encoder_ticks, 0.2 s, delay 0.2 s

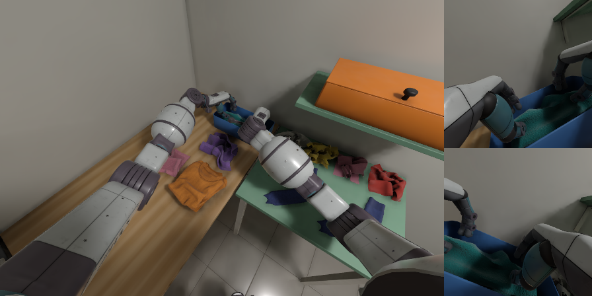R joints 40 27 -34 100 -22 -80 81, 786 -272 76, 42 -15 -90, 64 -66 41, 30, tips 21 33 153, 30 83 155, 6 83 154. L joints 64 3 -34 50 75 -47 -41, 893 -145 80, 6 -47 -88, -62 67 -40, 31, tips 22 -32 153, 29 -83 154, 6 -84 154. Torso joints 526. Base. Head -7 51. Camera 156 -9 695, 62 -8 -78, -12 -99 0
2498,2358,1664,3180,1799,1135,2967,30,21,33,153,30,83,155,6,83,154,2779,2078,1658,2621,2903,1515,1581,31,22,-32,153,29,-83,154,6,-84,154,526,0,0,2048,1969,2631

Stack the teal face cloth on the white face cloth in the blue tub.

2519,2366,1675,3209,1828,1101,2934,30,21,33,153,30,84,154,6,83,154,2801,2093,1640,2650,2899,1503,1631,31,22,-32,153,30,-84,154,6,-83,154,526,0,0,2048,1968,2631
